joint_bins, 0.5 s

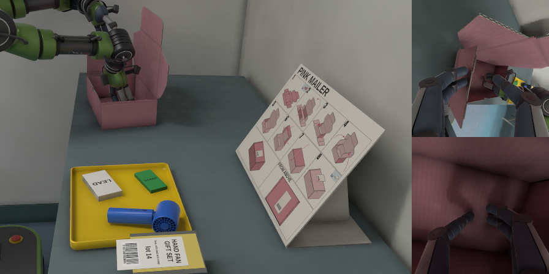R joints -18 10 75 37 -78 76, 518 -17 22, 21 1 -98, 36 -93 7, 21, tips 0 -20 146, 12 18 147, -12 18 146. L joints 19 -4 101 79 -85 83, 521 171 186, 43 -52 -74, 15 -77 62, 45, tips 0 31 146, 12 -30 147, -12 -31 147. Torso joints 738. Base. Camera 294 -1364 584, 32 85 -43, 94 -32 9

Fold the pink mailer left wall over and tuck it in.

128 128 128 128 128 128 41 128 128 127 128 128 128 128 128 128 78 128 132 92 162 148 86 128 127 128 128 129 128 128 129 128 128 128 128 128
